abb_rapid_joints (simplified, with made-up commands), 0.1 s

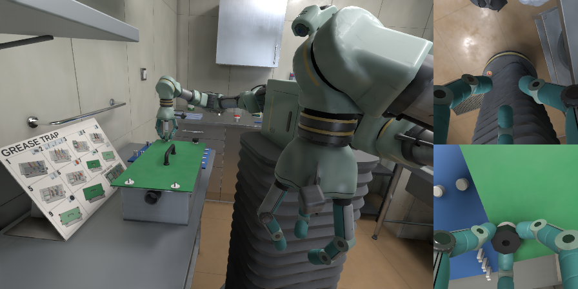R joints 61 63 -47 102 -154 140 131, 453 -414 174, 0 -1 -100, 88 47 -1, 25, tips 0 -20 146, 19 10 146, -18 10 146. L joints 105 87 -79 131 -125 139 -15, 287 408 275, 0 0 -100, 99 -17 0, 34, tips 0 25 147, 21 -13 146, -22 -13 147. Torso joints 433. Base. Camera 469 618 492, -24 -92 -32, -97 23 7
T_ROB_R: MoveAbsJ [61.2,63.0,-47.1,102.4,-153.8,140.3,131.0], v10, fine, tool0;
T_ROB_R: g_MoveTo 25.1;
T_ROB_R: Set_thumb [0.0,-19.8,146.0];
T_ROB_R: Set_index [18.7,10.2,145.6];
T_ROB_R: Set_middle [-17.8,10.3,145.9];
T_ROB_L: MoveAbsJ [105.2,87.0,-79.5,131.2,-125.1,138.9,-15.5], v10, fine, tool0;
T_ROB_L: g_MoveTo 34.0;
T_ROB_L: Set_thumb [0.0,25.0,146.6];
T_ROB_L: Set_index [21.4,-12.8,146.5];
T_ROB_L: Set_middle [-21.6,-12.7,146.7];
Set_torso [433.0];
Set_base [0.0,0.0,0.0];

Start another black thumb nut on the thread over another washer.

T_ROB_R: MoveAbsJ [61.1,62.9,-47.0,102.2,-154.0,140.4,135.2], v10, fine, tool0;
T_ROB_R: g_MoveTo 10.0;
T_ROB_R: Set_thumb [0.0,-7.4,140.1];
T_ROB_R: Set_index [4.7,1.4,138.6];
T_ROB_R: Set_middle [-5.2,-1.2,138.4];
T_ROB_L: MoveAbsJ [105.2,87.0,-79.5,131.3,-125.1,138.9,-15.5], v10, fine, tool0;
T_ROB_L: g_MoveTo 34.2;
T_ROB_L: Set_thumb [0.0,25.6,146.3];
T_ROB_L: Set_index [21.7,-12.7,146.6];
T_ROB_L: Set_middle [-22.1,-12.8,146.5];
Set_base [0.0,0.1,0.0];
